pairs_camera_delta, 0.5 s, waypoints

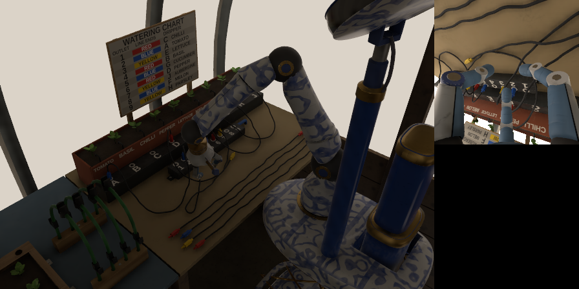R -45 77 1395, 10 45 89, -99 13 4, 45, tips 0 -30 146, 26 15 147, -26 15 147. Base. Camera 1037, -1 -79 -62

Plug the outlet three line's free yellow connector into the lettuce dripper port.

position x=+67 y=-56 z=+93 rotation rx=-2.1 ry=-1.5 rz=-34.3 grip=+1 thumb thumb_x=+0 thumb_y=+0 thumb_z=+0 index index_x=+0 index_y=+0 index_z=+0 middle middle_x=-1 middle_y=+0 middle_z=+0 | base forward=+0 left=+0 turn_left=+0.0
